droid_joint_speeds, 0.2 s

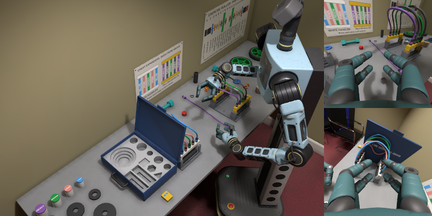R joints -31 7 -4 131 59 -51 8, 394 -61 289, 60 72 -35, 79 -48 37, 24, tips 18 -20 131, 19 20 131, -19 20 131, -19 -20 131. L joints -26 28 -29 97 119 -40 -31, 267 19 138, 30 -93 -19, -95 -32 3, 24, tips 19 20 131, 19 -20 131, -19 -20 131, -19 20 131. Torso joints 862. Base. Camera 519 1278 1447, 5 -73 -68, -100 -6 0

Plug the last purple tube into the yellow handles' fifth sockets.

[0.01, 0.00, 0.01, -0.01, 0.01, -0.01, 0.00, 0.78, 0.000, 0.000, 0.000, 0.000, 0.000, 0.000, 0.000, 0.000, 0.000, 0.000, 0.000, 0.000, 0.01, 0.00, -0.01, -0.01, 0.00, 0.01, 0.01, 0.79, 0.000, 0.000, 0.000, 0.000, 0.000, 0.000, 0.000, 0.000, 0.000, 0.000, 0.000, 0.000, 0.000, -0.086, -0.193, 0.34]
